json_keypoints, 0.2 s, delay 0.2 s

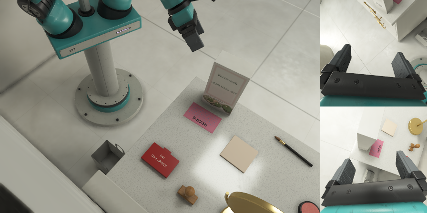R 709 133 1202, 60 28 -75, 72 -60 35, 94. L 469 289 1230, 71 6 -70, -43 -75 -50, 94. Camera 1127 -270 1756, -42 28 -86, 52 86 3
{"right": {"points": [636.1, 99.8, 1291.1, 667.8, 167.6, 1181.4, 749.4, 99.0, 1221.8]}, "left": {"points": [384.2, 282.1, 1314.4, 444.6, 246.2, 1201.7, 494.1, 331.8, 1258.6]}}

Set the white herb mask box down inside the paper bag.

{"right": {"points": [661.9, 130.6, 1280.1, 701.9, 211.3, 1182.5, 768.4, 120.6, 1201.3]}, "left": {"points": [384.3, 282.2, 1314.4, 444.7, 246.1, 1201.7, 494.1, 331.7, 1258.5]}}
